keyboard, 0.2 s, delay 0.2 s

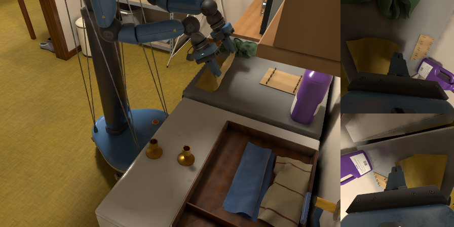R 199 670 995, 53 80 -27, -71 59 37, 2. L 294 681 1205, 53 80 -27, 71 -59 -37, 2. Base. Camera 1610, 0 67 74, 100 0 0

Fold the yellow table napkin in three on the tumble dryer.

R> a10 f5 w5 l1 L> a8 f3 w4 k1 l1
